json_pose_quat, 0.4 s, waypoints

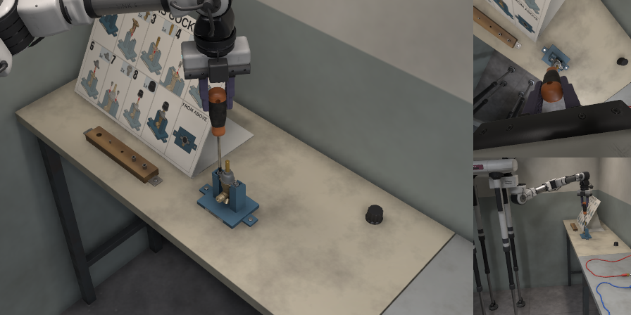R 759 -75 260, 1 1 -100, 79 -62 0, 31. Base. Camera 106 -751 1025, 52 50 -69, 69 -72 -1
{"arm": {"position": [0.759, -0.075, 0.260], "rotation": [0.001, -0.900, -0.437, -0.004], "gripper": 0.031}, "base": [0.000, 0.000, 0.000]}

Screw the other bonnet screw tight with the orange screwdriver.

{"arm": {"position": [0.759, -0.075, 0.257], "rotation": [0.000, -0.999, 0.036, -0.003], "gripper": 0.000}}
